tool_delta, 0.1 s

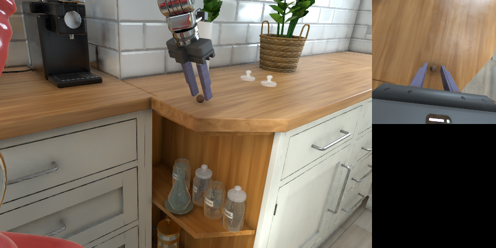R 56 230 797, 29 92 27, 70 -1 -72, 43. Camera 658, 2 38 92, 100 -5 0

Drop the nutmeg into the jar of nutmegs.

R496499509500500500500
